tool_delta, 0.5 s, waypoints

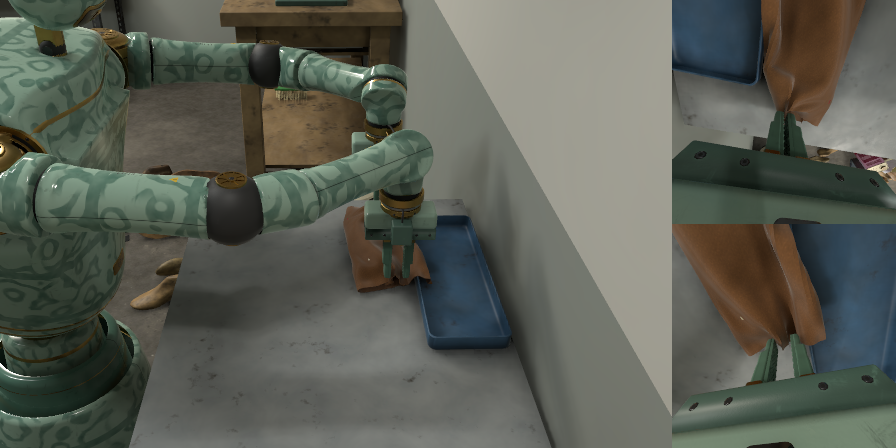R 103 668 900, 0 100 0, 100 0 0, 20. L 87 646 1111, 0 100 0, -100 0 0, 3. Base. Camera 704, 0 54 84, 100 0 0

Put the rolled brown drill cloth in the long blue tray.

R528487463500500500542 L500500500500500500499 B500500500
